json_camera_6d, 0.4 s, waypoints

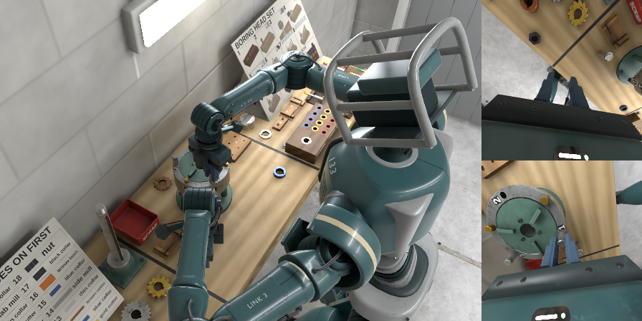R -77 37 1340, 1 66 76, 74 50 -44, 14. L -82 220 1158, 0 65 76, 0 -76 65, 30. Base. Camera 1219, 0 -65 -76
{"right": {"position": [-0.077, 0.037, 1.340], "rotation": [0.669, -0.565, 0.483, 0.743, 0.501, -0.443], "gripper": 0.014}, "left": {"position": [-0.082, 0.220, 1.158], "rotation": [-1.000, 0.000, 0.002, 0.002, -0.759, 0.652], "gripper": 0.030}, "base": [0.000, 0.000, 0.000]}

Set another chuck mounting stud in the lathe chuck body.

{"right": {"position": [-0.078, 0.037, 1.341], "rotation": [0.994, 0.079, -0.078, -0.111, 0.754, -0.647], "gripper": 0.000}, "left": {"position": [-0.082, 0.220, 1.158], "rotation": [-1.000, 0.000, 0.003, 0.001, -0.758, 0.652], "gripper": 0.030}, "base": [0.000, 0.000, 0.000]}
